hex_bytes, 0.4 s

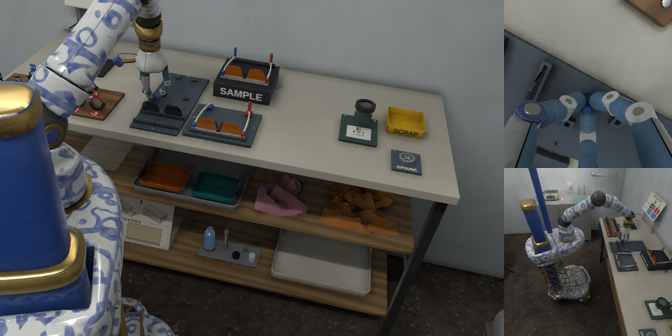R -238 761 1243, 0 100 -1, 21 1 98, 7, tips 0 -12 147, 9 5 147, -11 6 147. Base. Camera 798, 5 63 77, 100 -7 0

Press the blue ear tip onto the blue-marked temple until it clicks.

7E4805708800800800FFF80088679E7487957698C478A775800800800
